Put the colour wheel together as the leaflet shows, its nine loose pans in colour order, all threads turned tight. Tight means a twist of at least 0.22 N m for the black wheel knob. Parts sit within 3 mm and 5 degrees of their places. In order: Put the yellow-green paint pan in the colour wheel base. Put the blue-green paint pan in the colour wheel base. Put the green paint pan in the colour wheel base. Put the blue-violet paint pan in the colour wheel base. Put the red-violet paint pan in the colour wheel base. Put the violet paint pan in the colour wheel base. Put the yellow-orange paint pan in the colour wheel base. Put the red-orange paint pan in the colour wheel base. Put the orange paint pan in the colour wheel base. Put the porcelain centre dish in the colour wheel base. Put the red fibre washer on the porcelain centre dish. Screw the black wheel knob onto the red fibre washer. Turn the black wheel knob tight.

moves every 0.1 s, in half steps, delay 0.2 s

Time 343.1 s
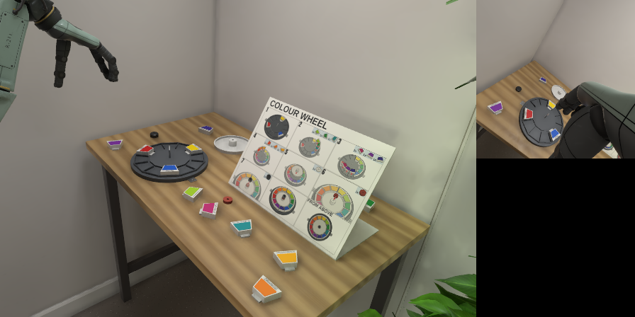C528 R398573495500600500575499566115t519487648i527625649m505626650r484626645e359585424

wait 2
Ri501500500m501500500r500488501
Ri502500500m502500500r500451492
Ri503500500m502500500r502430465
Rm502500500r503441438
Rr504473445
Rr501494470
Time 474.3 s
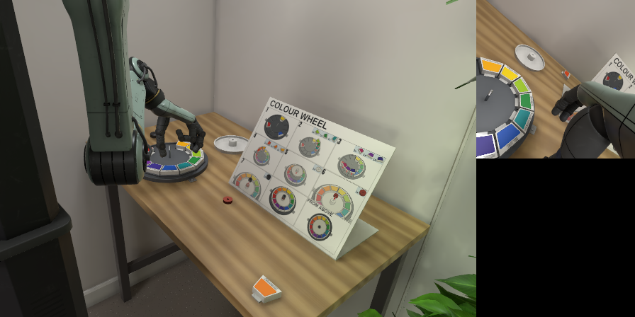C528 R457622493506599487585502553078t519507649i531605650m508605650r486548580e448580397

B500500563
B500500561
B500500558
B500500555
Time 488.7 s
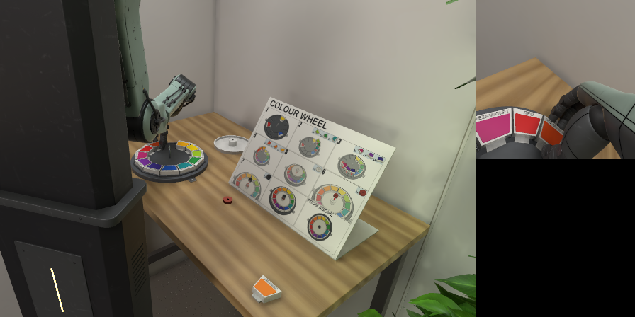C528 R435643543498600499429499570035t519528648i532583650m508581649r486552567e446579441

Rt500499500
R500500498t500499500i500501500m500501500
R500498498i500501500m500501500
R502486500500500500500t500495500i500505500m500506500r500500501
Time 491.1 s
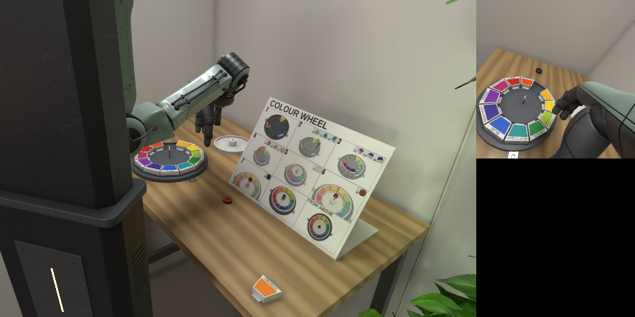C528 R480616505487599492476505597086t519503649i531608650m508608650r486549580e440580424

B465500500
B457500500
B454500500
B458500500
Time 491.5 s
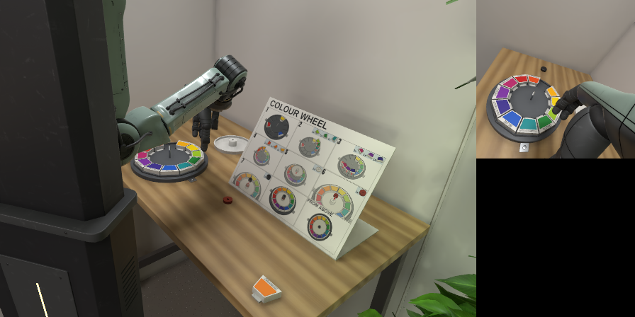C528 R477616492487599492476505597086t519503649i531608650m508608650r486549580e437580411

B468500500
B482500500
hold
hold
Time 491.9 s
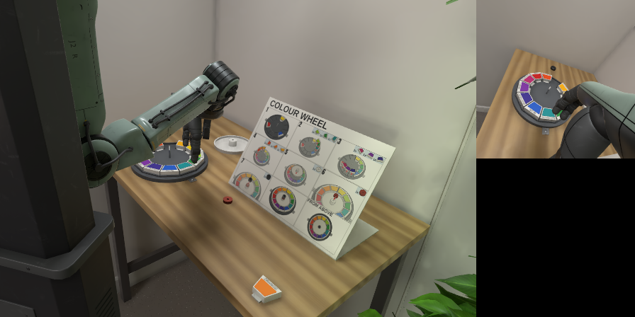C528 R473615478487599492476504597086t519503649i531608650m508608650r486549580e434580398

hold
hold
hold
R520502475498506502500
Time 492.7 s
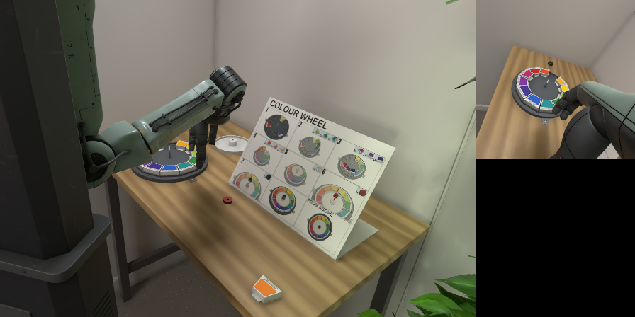C528 R480617471485599492482505598086t519503649i531608650m508608650r486549580e433580396

R566514411496524502500
R566516409496526500500
R566518407496526498500
R561518403496526498500
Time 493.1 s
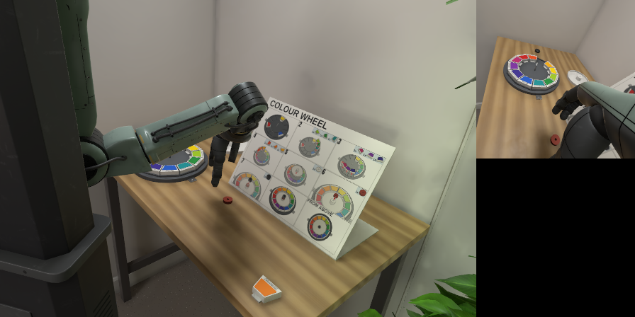C528 R496620451481598495502506600086t519503649i531608650m508608650r486549580e431580397

R559518400498528498500
R555520398498530498500
R553522394498530496500
R548522390498534494500
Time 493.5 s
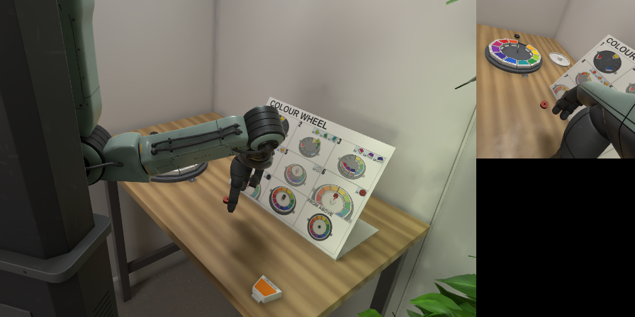C528 R507624432481598498520506598086t519503649i531608650m508608650r486549580e432580399

R544524389497538492500
R538526389495544486500
R532524389495548482500
R523526400493546482500
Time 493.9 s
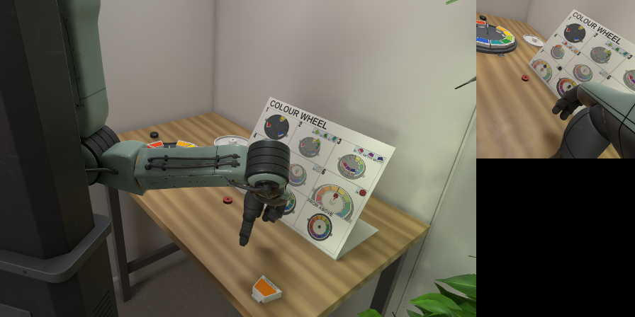C528 R519629405487599504551503586086t519503649i531608650m508608650r486549580e433580400

R516530417491542485500
R510530443491530489500
R506530468493518492500
R503522486
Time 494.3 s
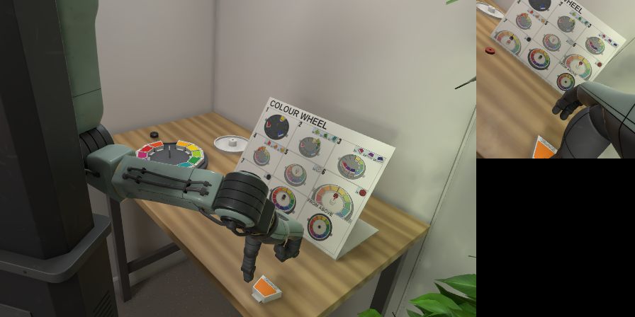C528 R523635387499600503574499567086t519503649i531608650m508608650r486549580e429580403

hold
R500500498498502498500
hold
Rt500501500i500499500m500499500
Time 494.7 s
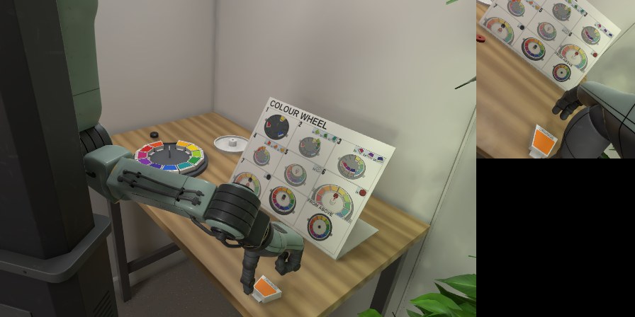C528 R523638385501600501577499564086t519503649i531608650m508608650r486549580e428580404

R500510502t500504500i500495500m500496500
R498524502t500508500i500492500m500492500
R498532500t500510500i500490500m500490500
R500534500t500511500i500490500m500489500
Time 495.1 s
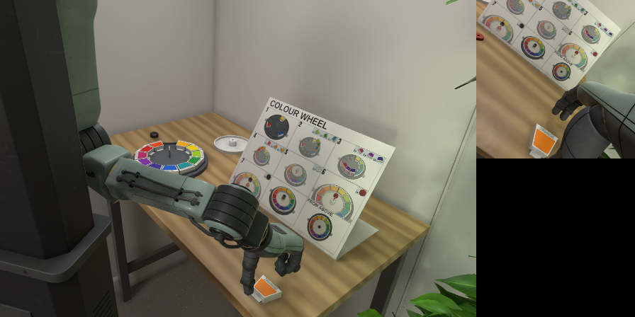C528 R523641385501600501577499564078t519507649i531604650m508604650r486549580e428580404

R500528500498500500500t500511500i500489500m500489500
R500518500t500510500i500489500m500489500
R500510500500500500500t500509500i500489500m500489500
Rt500509500i500489500m500489500
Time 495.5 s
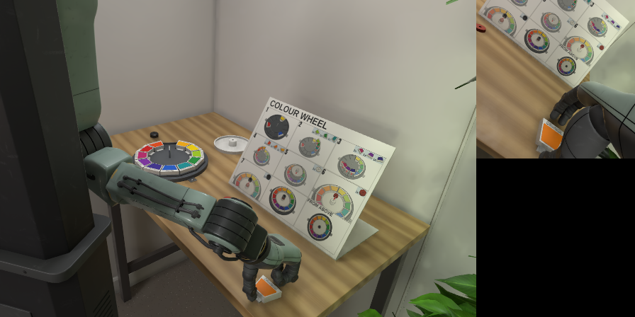C528 R523646385501600500577499564054t519519649i531592650m508592650r486549580e428580404

Rt500509500i500495500m500495500
Rt500505500m500495500
Rt500503499i499498499m500498499r500500499
Rt501508498i499494499m500495498r500500496
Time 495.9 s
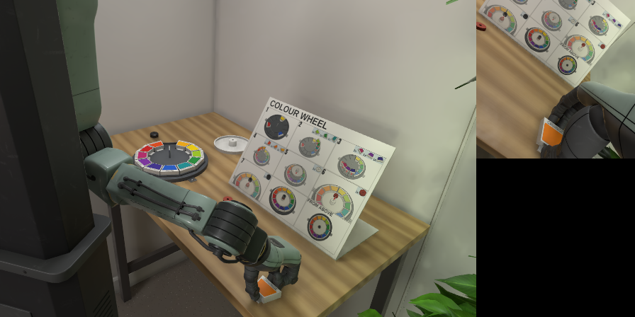C528 R523647385501600500577499564037t519527649i531583650m508583650r486549580e428580404

R500496500t501514497i499492498m499493497
R500490500r500500496
R500480500t501516496i499491498m499492497r500500497
R500472500t501516497m500492498r500500497
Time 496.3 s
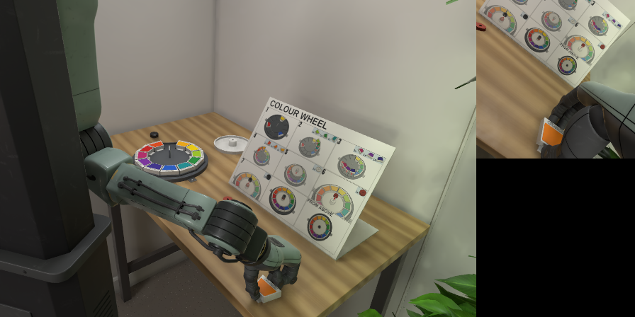C528 R523646385501600500577499564035t519527649i531581650m508581650r486549576e428580404

R500468500r500501497
R500468500
R498476500r500501497
hold
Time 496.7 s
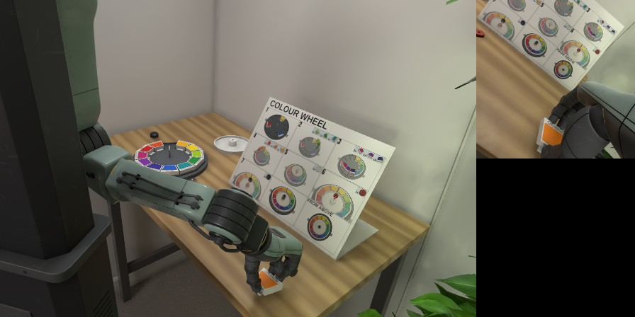C528 R523640385501600500577499564035t519527649i530581650m508581650r486550572e428580404

Rr500501497
hold
hold
R499488516500494502500i499492498r500501498
R497472540502488506500
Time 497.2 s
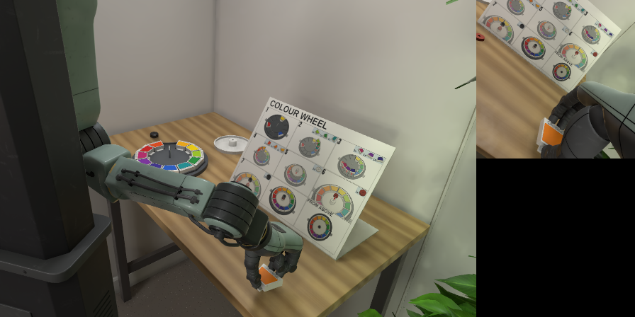C528 R523638385501600500577499564035t519527649i530581650m508581650r486551569e428580404

R493468565505480510500
R490476583505474512500
R487482597505472512500
R484482607507470514500
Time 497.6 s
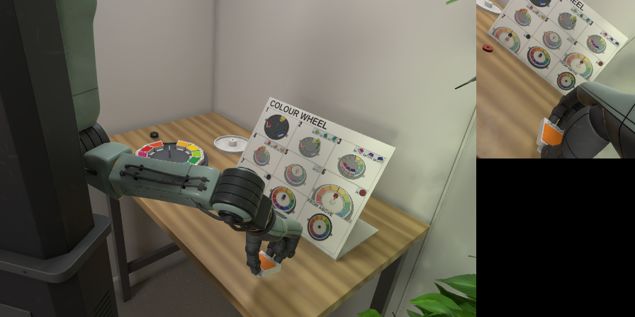C528 R522634393497600502571501571035t519527649i530581650m508581650r486552567e428580403

R480482614507468514500
R476482616505468512500
R470484616505470510500
R466486617505474508500
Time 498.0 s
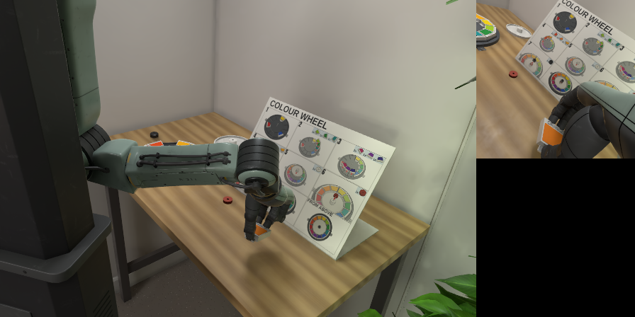C528 R517629420485599502550506586035t519527649i530581650m508581650r486552567e430580400

R460488613504478506500
R454488612504480502500
R450488610506480498500
R446490608506482498500
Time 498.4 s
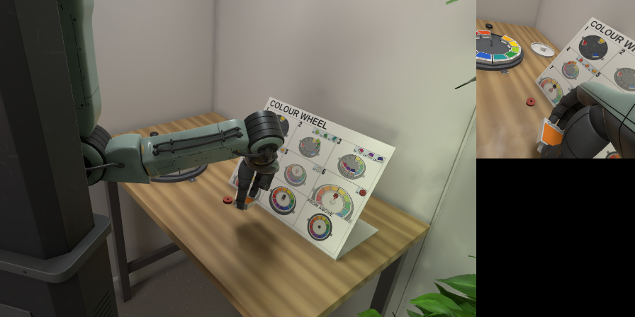C528 R509627445480598499532508594035t519527649i530581650m508581650r486552567e432580398

R442490608506486496500
R439490607508486495500
R439488605508486495500
R439488605508488493500
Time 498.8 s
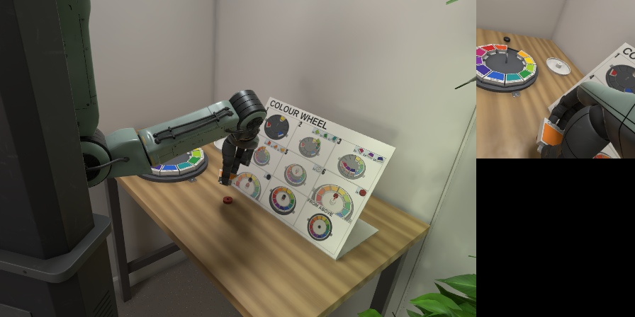C528 R497624468483599498520506598035t519527649i530581650m508581650r486552567e432580397

R439488603510488493500
R437488603510488495500
R437490605508488495500
R437494603508488495500
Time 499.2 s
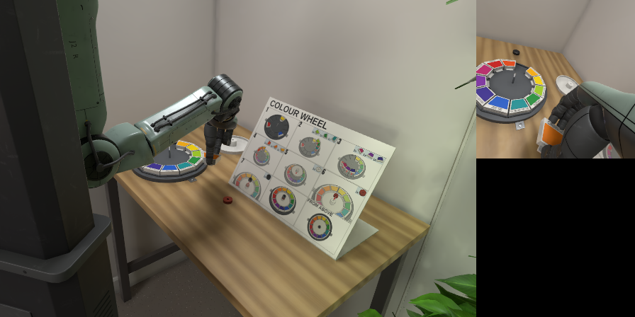C528 R485622488488599500511502599035t519527649i530581650m508581650r486552567e435580398

R435496603510488495500
R433502603512486495500
R433510599512486495500
R433516597512488497500
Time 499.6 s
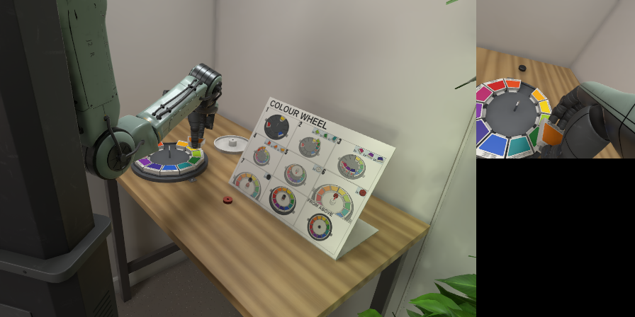C528 R470621514492600504500496600035t519527649i530581650m508581650r486552567e440580408

R433524595514488497500
R434534591514488495500
R441540578512490495500
R452540562510492497500
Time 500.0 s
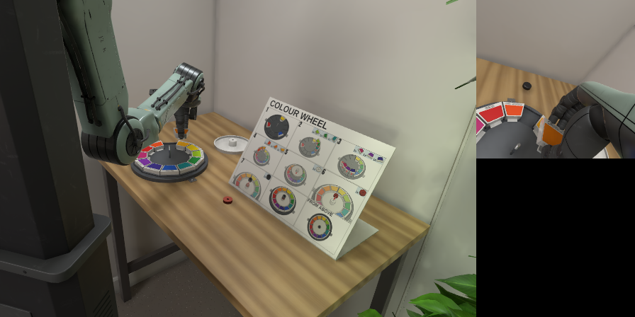C528 R455626535495599510490489599035t519527649i530581650m508581650r486552567e442578419

R467538540508496499500
R482534523506498500500
R493522511
hold
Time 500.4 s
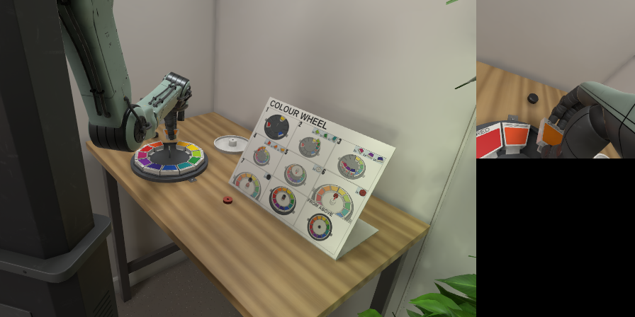C528 R446634547496599515485485598035t519527649i530581650m508581650r486552567e441577426

hold
R500500500502500500500
hold
hold
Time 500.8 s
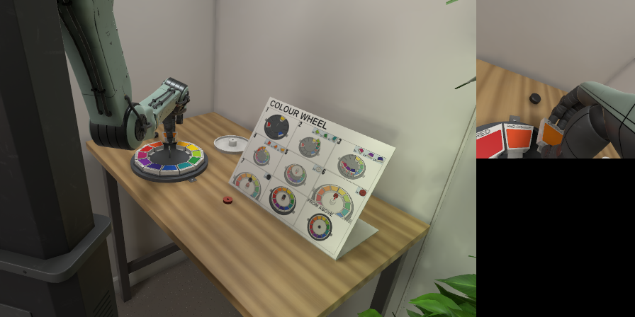C528 R445636548497599516484484597035t519527649i530581650m508581650r486552567e441577426

R500510500
R498522500
R498526500
R500522500
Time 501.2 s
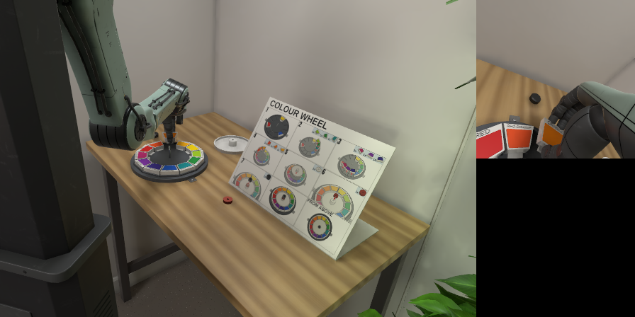C528 R445637548497599516484483597035t519527649i530581650m508581650r486552567e441577426

R502516498
R502508496
R500504494
R501502492498500500500
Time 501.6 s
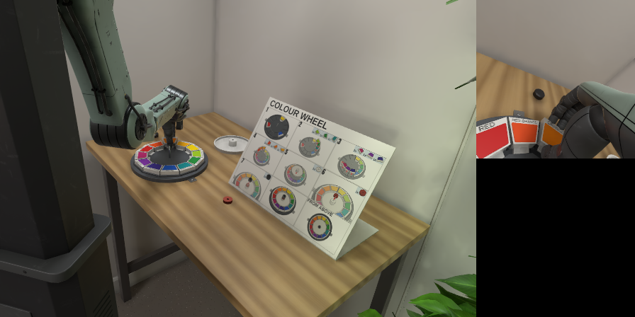C528 R445642548497599516484483597035t519527649i530581650m508581650r486552567e441576426

R501504492492500499500
R500506496488500499500
R498508498486500497500
R498508500484500497500
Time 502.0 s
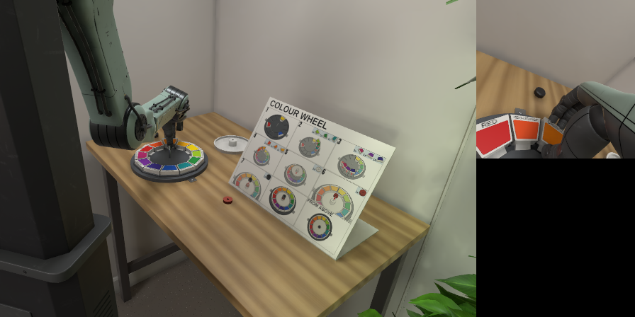C528 R445642547497599513484486598034t519528649i531582650m508582650r486552567e441576428

R500508500484500497500t501513497m499490497
R500510500484500499500
R500512500488500499500
hold
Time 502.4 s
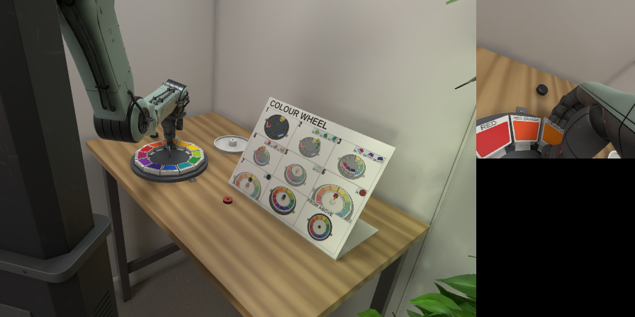C528 R445643548499600505484495599035t519527649i530581650m508581650r486552567e442575432

hold
R500504498i500494499m500493498
Rt501507499i500497500m500497499
Rt500499500i499500500m500499500
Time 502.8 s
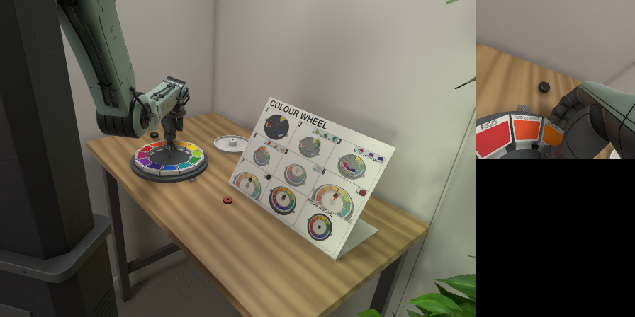C528 R445643548499600499484501599035t519526649i530580650m508581650r486552567e442574435

Ri499500500m500501500
R500502500t500498500i500500499
R500498498i500501499m500501499
R500488498t500497500i500502499m500502499
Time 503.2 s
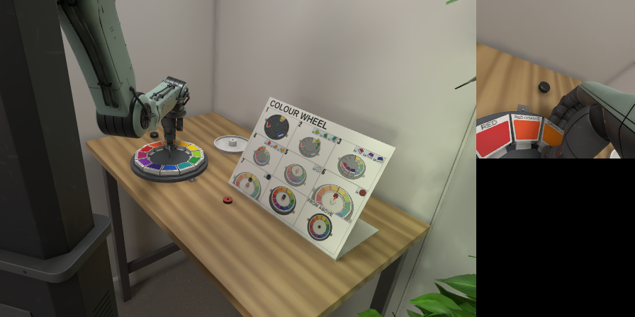C528 R445643548499600499484501599037t519526649i530582650m508582650r486552567e442574435

R504474502t500494500i500507500m500506500r500499502
R523460506500504500500t500492500i500510500m500510500r500498506
R547456513500512500500t501491500i500512500m500512500
R582468522500520500500t501491500i500511500m500512500r500499507
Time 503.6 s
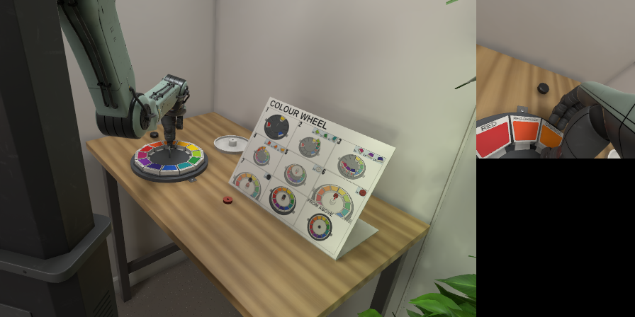C528 R446640548499600499484501599046t519521649i530587649m508587650r486551568e442574435

R610484528500526500500t500492500i501509500m500509500r500499507
R625492531500530500500t500496500r500499506
R625494533502530498500t500499500
R623496533502530498500
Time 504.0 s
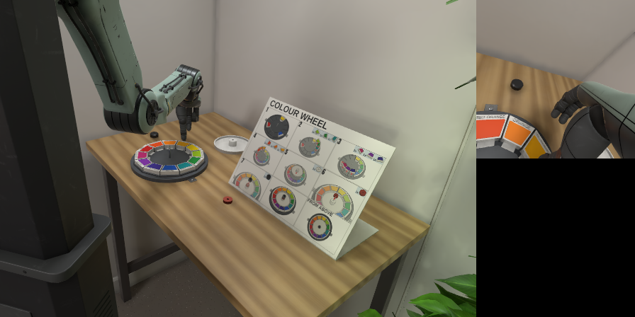C528 R465634553499600500501500600071t519510649i531600649m508600650r486549577e449570441

R619498532500530498500
R606504527500526498500
R588512522502522498500
R555522514502514496500
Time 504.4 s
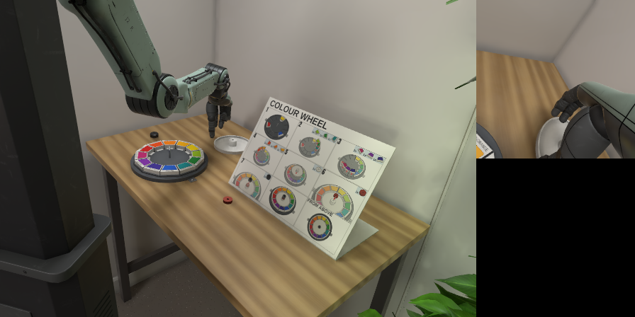C528 R489633559499600500521501598072t519510649i531601649m508601650r486548579e457565449

R527526508500506496500
R506518504
R500506500502502498500
hold
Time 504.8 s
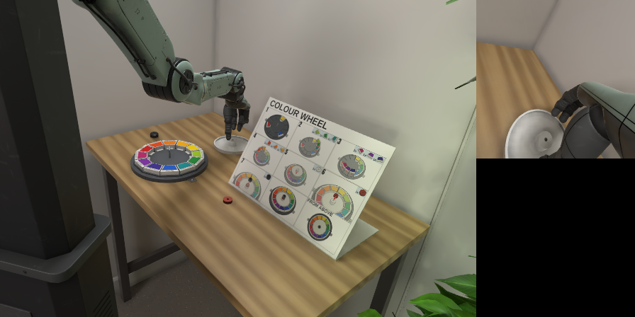C528 R503638562499600499532501595072t519510649i531601649m508601650r486548579e463558457

hold
R498514500t500503500i500497500m500498500
R498528500t500506500i500494500m500495500
R500532500t500509500i500491500m500492500
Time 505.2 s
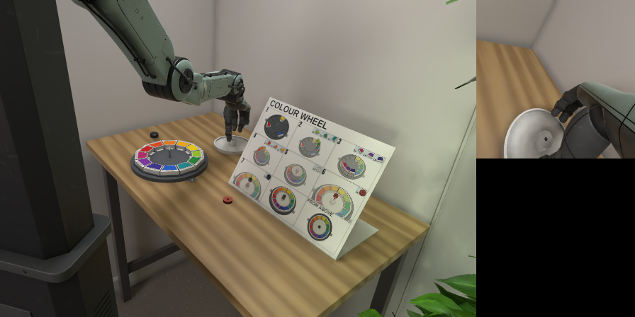C528 R503638562500600501532499595072t519510649i531601649m508601650r486548579e463558456

R500530502t500511500i500489500m500490500
R500524500t500511500i500489500m500489500
R500516500t500510500i500489500m500489500
Rt500509500i500489500m500489500
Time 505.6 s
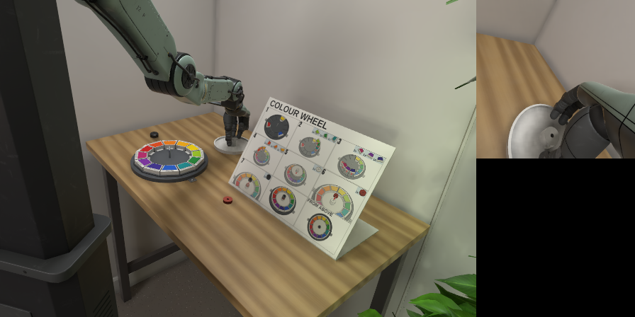C528 R503645562500600500532500595055t519519649i531592649m508594650r486548579e464556459

R500502498t500509500i500489500m500489500
Rt500510500i500494500m500495500
Rt500505500i500496500m500495500
Rt500503499i499499500m500498499
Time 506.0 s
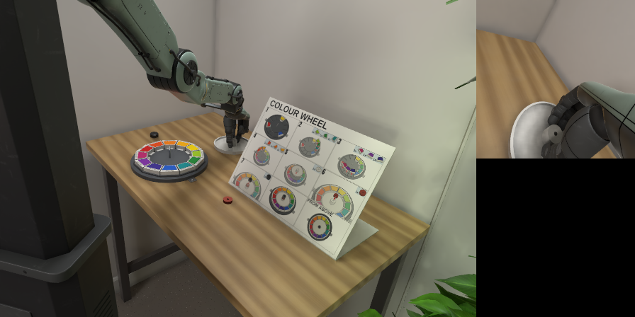C528 R503647562500600501532499595029t520531649i531578650m508579650r486548579e465555460

Rt501512496i498494498m500493497r500500498
R500496500t502521493i498490497m500489495r500500496
R500486500t502523492i498489496m500488495
R500476502t502524492i499487496m499487495r500500497
R500468502t502523493r500500497
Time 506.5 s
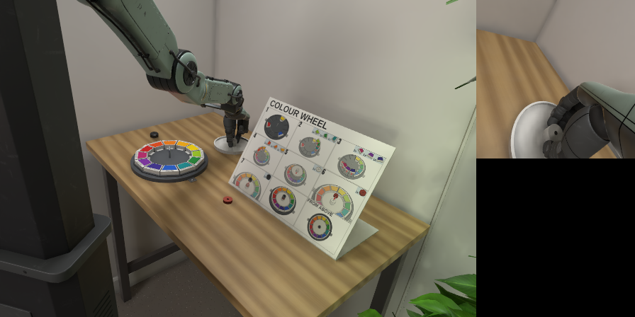C528 R503647562500600500532500595022t520535648i530575650m508577650r486549577e464555460

R500464500r500500497
R500466498r500501497
R500478500r500501497
hold
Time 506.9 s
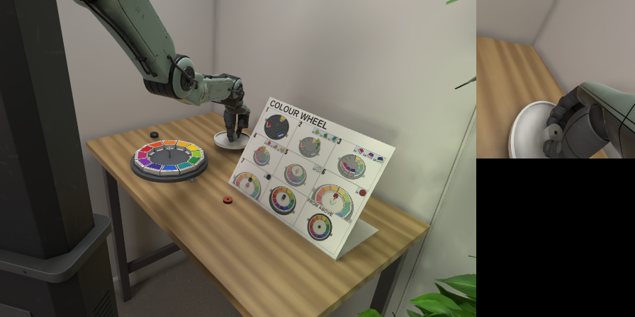C528 R503640562500600501532499595020t520535648i532574649m507575649r486549573e463559456

Rr500501497
hold
R498494498
R487478489r500502498
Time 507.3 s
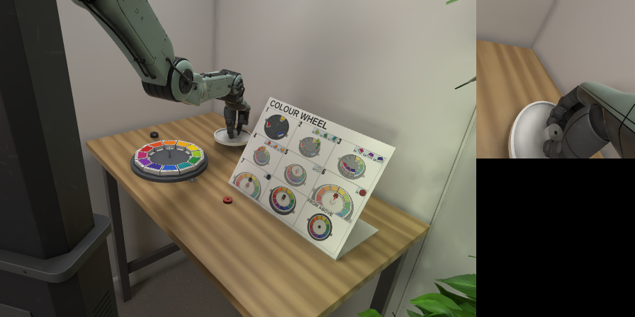C528 R503638562500600500532499595020t520535648i532574649m507575649r486550569e463559456

R473464480
R454464467
R441472456
R430476449498498502500
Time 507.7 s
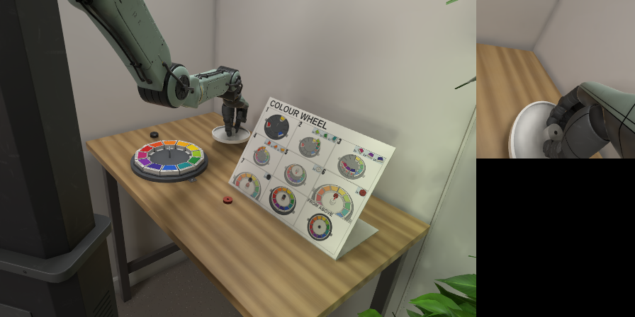C528 R499633559500600501532499595020t520535648i532574649m507575649r486552567e458565449

R424474443
R415474438
R407476430
R401478427
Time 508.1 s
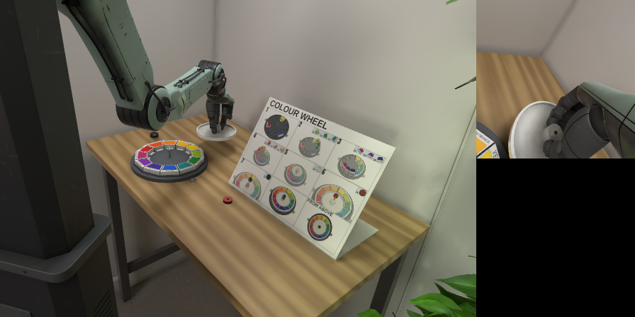C528 R483627548500600501532499595020t520535648i532574649m507575649r486552567e448574434

R398486425500500500500
R405494431
R418502440
R437510454
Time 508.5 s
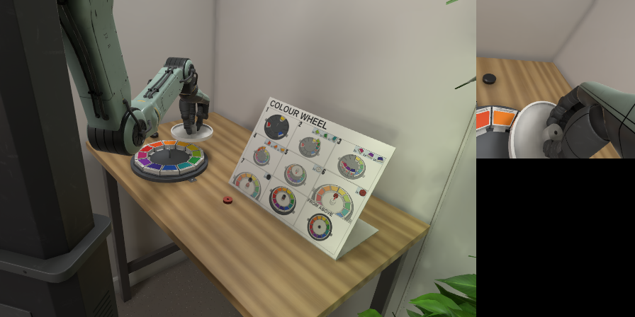C528 R464623534501600501532498595020t520535648i532574649m507575649r486552567e441578420

R462522473
R481526487
hold
hold
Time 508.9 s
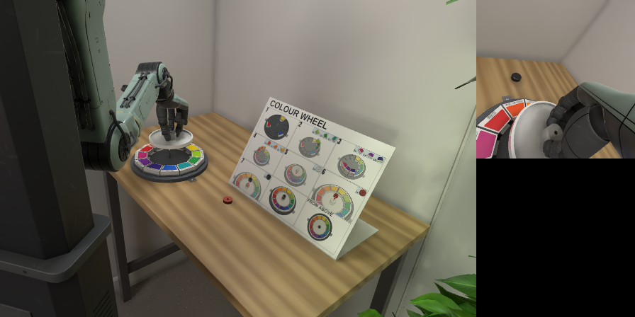C528 R450627523501600501532499595020t520535648i532574649m507575649r486552567e437580407

R500498500
hold
R500500498
R498506500
R498510500502502500500
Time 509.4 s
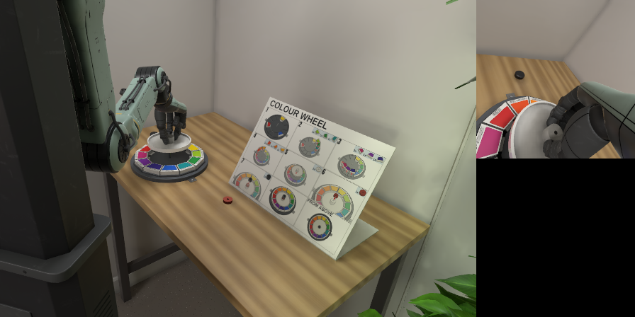C528 R449628523500600501532499595020t520535648i532574649m507575649r486552567e437580407

R498508500
R500508500
R500508500
R500508500
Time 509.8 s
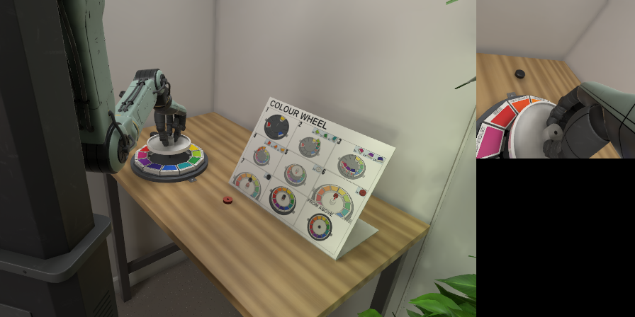C528 R449630523500600502532498595020t520535648i532574649m507575649r486552567e437580407

hold
hold
hold
R502504500
